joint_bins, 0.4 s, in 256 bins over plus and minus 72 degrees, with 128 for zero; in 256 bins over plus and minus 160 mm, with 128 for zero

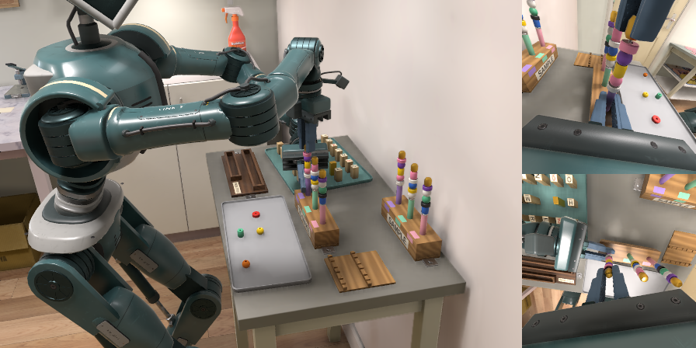R joints 96 8 -88 82 -85 93 -141, 458 32 973, 0 0 -100, 58 -82 0, 13. L joints 69 46 -97 94 -23 34 -96, 458 34 865, 3 -94 -34, -100 -4 0, 11. Torso joints 354. Base. Camera 423 -1051 1478, -6 88 -47, 100 4 -6

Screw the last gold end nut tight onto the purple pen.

132 128 123 128 132 124 211 17 128 128 128 128 128 128 128 0 127 128 128 128
